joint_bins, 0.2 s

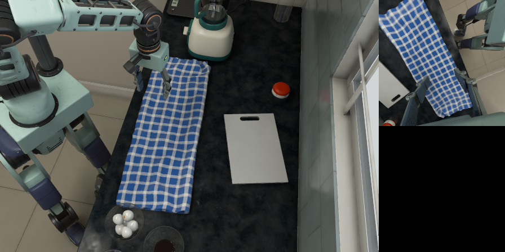R joints 21 28 87 120 -32 63 -31, 269 288 172, 0 0 -100, -92 -39 0, 75. Torso joints 405. Camera 818 -171 1029, -36 42 -83, 73 68 3

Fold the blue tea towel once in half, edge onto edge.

done
